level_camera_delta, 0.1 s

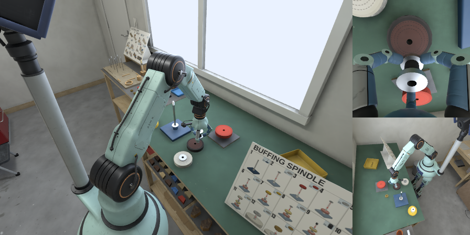R 85 765 799, 0 100 0, 28 0 96, 35, tips 0 -25 132, 23 13 132, -23 13 131. Base. Camera 824, -4 61 79, 100 6 0

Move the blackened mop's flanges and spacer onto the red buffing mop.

R539486514500500500485t500504498i493496497m506497497 B500500500
